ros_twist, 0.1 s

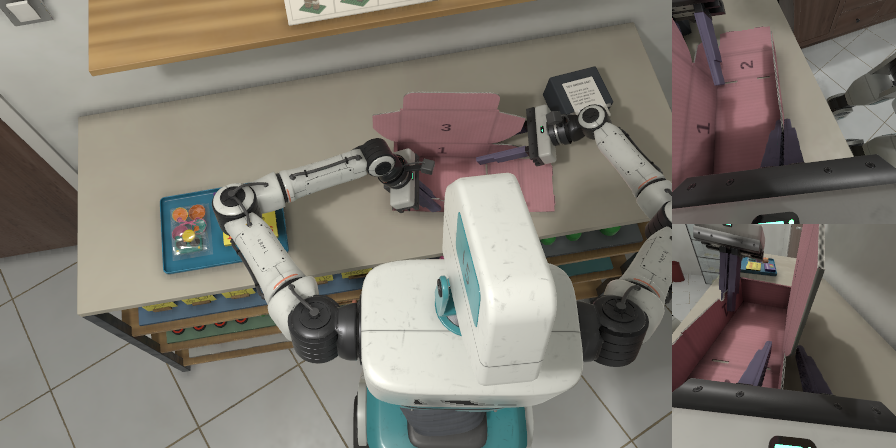R 558 -110 882, 3 86 -50, 100 -2 2, 45. L 416 9 878, -3 -51 -86, -100 4 2, 3. Base. Camera -185 132 2240, 38 7 -92, 2 -100 -7

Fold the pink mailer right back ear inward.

right_twist: {linear: {x: -0.046, y: -0.200, z: 0.007}, angular: {x: -0.69, y: 0.03, z: 0.00}}
right_gripper: {position: 0.045}
left_twist: {linear: {x: 0.000, y: 0.000, z: 0.000}, angular: {x: 0.00, y: 0.00, z: 0.00}}
left_gripper: {position: 0.000}
cmd_vel: {linear: {x: 0.000, y: 0.000}, angular: {z: 0.00}}
